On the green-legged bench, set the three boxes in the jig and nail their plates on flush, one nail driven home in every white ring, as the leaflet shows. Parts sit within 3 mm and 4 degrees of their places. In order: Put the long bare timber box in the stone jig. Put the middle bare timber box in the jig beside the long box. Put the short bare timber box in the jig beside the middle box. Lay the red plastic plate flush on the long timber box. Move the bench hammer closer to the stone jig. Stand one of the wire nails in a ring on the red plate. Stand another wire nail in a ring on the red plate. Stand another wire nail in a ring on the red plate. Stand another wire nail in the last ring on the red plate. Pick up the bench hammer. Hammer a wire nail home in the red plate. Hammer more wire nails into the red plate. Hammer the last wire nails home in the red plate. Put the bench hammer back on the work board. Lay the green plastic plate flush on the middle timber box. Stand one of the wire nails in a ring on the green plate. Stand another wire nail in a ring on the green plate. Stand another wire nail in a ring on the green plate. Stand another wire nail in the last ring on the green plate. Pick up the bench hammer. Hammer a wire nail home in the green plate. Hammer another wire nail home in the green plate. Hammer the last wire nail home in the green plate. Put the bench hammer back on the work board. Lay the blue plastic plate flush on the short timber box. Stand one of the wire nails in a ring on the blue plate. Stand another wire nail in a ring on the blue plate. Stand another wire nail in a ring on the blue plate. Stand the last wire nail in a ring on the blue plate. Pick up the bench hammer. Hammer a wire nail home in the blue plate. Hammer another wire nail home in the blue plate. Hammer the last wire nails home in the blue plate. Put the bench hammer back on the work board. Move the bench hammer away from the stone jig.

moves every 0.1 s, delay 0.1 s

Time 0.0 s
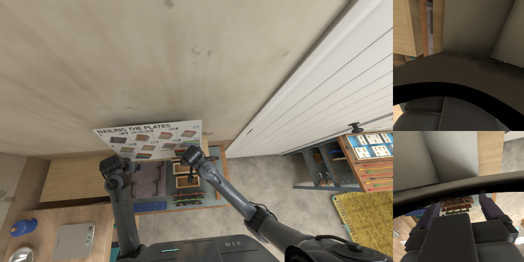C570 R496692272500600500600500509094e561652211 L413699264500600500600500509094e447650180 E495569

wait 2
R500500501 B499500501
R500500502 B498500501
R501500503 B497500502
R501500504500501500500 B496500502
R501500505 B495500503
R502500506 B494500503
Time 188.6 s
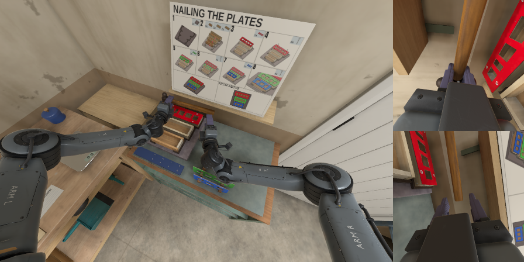C559 R517636345493515599506401516050e595598263 L466636382523515596488598487024e394582281 E508558

R520490471498482497500 L491495467491506500500
R520489471498482497500 L489494455487508501500
R521490471497482497500 L490494451486509501500e460478469
R522491471497482497500 L494495453485508501500e468478472
R522491470496482497500 L502500461484505504500
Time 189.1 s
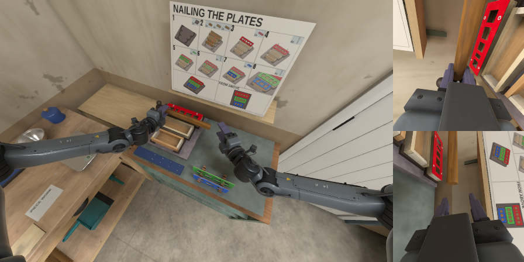C559 R529630329462521590494402520050e623584244 L461634358535537586484593466024e375572267 E508558

R521492469494484499472 L509505469483503506500
R517496470489488503500 L515508476483502507500
R512500471485493506500 L517509481483500509500
R507502475484497507500 L518510484483499510500e531480526
R504503480484500507500e507489484 L518510485484499510500e537480528
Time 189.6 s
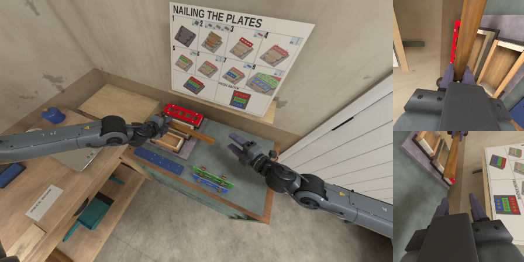C559 R537629314446533577494407536048e635576226 L468639346531564570472576442024e377566270 E508558

R502504483484502507500e504490491 L518510485484499510500
R500505483484503508500 L519510485484498510500
R499505483484504508500 L519510484483498510500
R500505484484504507500 L519510483483498510500
R500505484484503507500 L519509483484499509500
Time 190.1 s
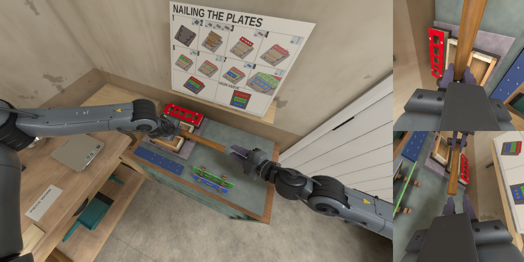C559 R538631303443549567511424565022e638571219 L479646336514589543462545419024e403557286 E508558

R499504484484503507500 L519509483484499509500
R499504483484504507500 L519509483483499510500
R499504483484504508500 L519509484483499510500e549499510
R500504484484503508500 L519508483484499509500e551494506
R499505484484503507500 L518509483484499509500e554491502
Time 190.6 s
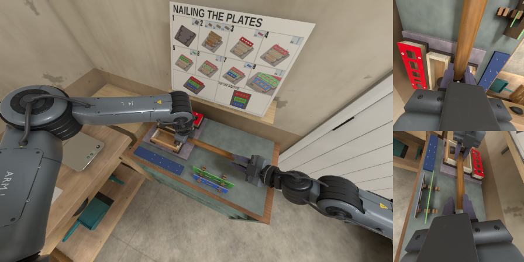C559 R537633294440558555524447581022e639569216 L489651327498599516459514410024e423557291 E508558

R499505483484504507500 L518511484484499509500e555496499
R499503483484504508500 L517515485486499508500e551508498
R499503483485503508500 L512524489491499506500e538518498
R499504483485503507500e500498496 L506531494495499503500
R498504483485503507500 L501525498498500501500
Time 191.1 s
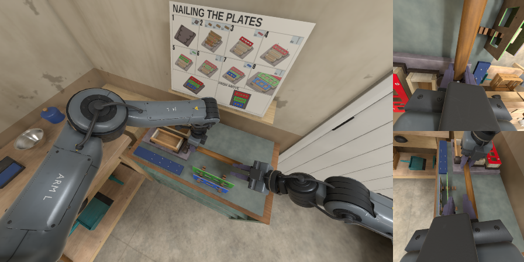C559 R537635285435564541536478591022e640568213 L497661319484598491461486409024e450559291 E508558

R498502486486503507500 L500513501
R500503490489502505500 L500505501
R500501494494502503500
hold
R499500499499500500500
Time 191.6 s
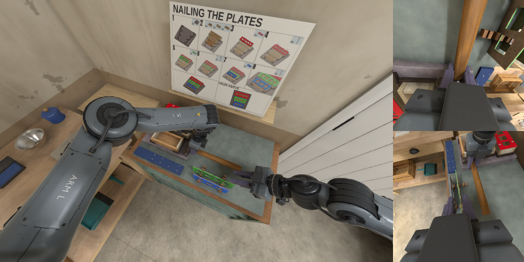C559 R537637278430564532541500591022e641568211 L497668319484598490461485409024e453564291 E508558

hold
hold
hold
L500499501500500501500
L500503501500500502500
L501507501501500504500
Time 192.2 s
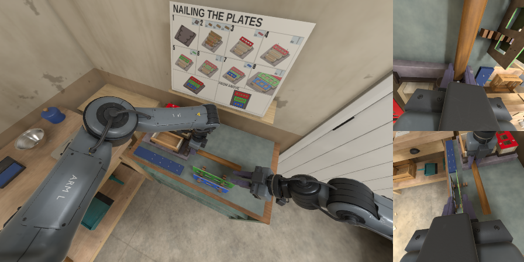C559 R536637278431565531541500591022e641568211 L497668319484598491461485409024e453564291 E508558

L501509500502500504500
L500509500501500503500
L499507501
L500504501
L500501501
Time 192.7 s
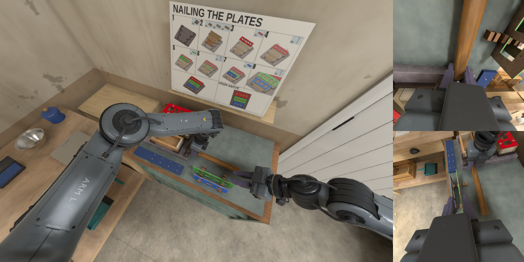C559 R536637278431565531541500591022e641568211 L497673319478597492462484409024e459569290 E508558

hold
hold
R500508500 L500502501501500500520
R500517500 L500500501
R500525500501500500500 L502494501
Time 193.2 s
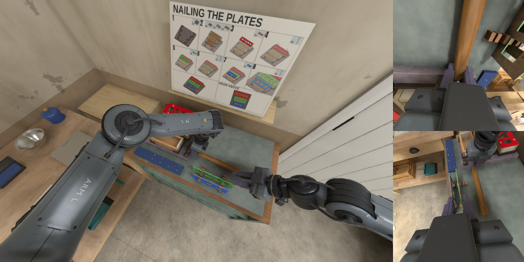C559 R536640278430565531541500591022e640570212 L497673319478597492462484409024e459569290 E508558

R501530500 L504484502500500499500
R501525500 L506470502500499498500
R500515500 L506462503501498497482e491473500
R500507500 L501466502502494493500e476471502
L496473501503491489500e456479505
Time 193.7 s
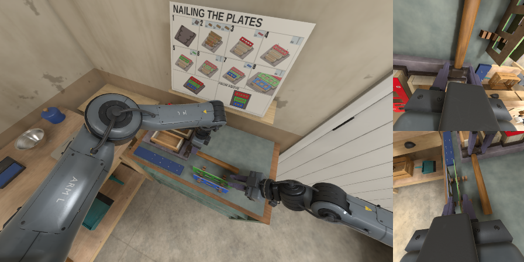C559 R537651278430564532541499591022e639574215 L499658320484599493465488407044e453558290 E508558

L491480500503489487500
L491484500503489486500
L492487499503489485500
L492487500503489485500
L490486500503489486500
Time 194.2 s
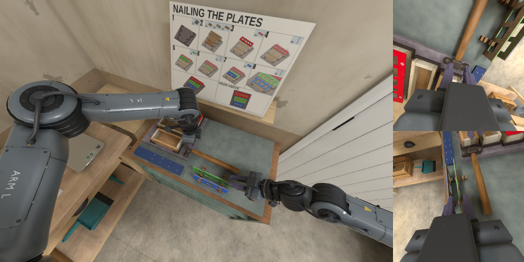C559 R537651278431564532541499591022e640573215 L495649321512599500484502401026e423555291 E508558

L490486500504490486500
L491486500504490486500
L491486500503489486500
L491485501503489486500
L490485501504489486500e461505481
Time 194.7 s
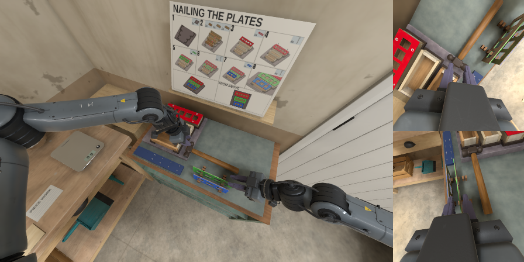C559 R537651278431564532541499591022e640573215 L490640321537592512507510401026e398559283 E508558

L490484501504489486500
L490485501503490486500
L490485501503490486500
L490485501504489486500
L490484501504489486500
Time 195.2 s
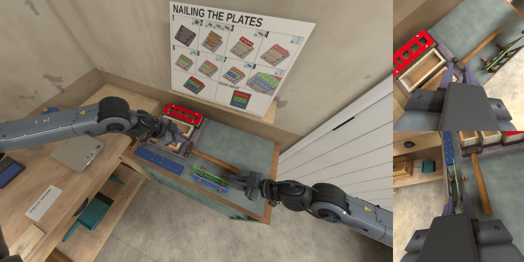C559 R537651278431564532541499591022e640573215 L484632321555578528531512406026e379563271 E508558

L490484501504489486500
L490484502504490486500
L489484502503490486500
L488484501503489486500
L489484501504489486500
